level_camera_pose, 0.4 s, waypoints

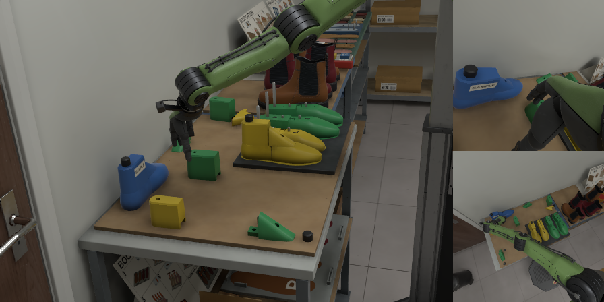R -151 584 1339, 0 100 0, -33 0 94, 89, tips 15 -5 125, 24 99 125, 6 99 125, -10 40 66. Base. Camera 746, -3 41 91, 100 7 0
R462646585500600500467500594089t500500500i500500500m500500500r500500500 B500500500

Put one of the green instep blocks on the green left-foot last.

R462646585500600501467499594089 B500500511
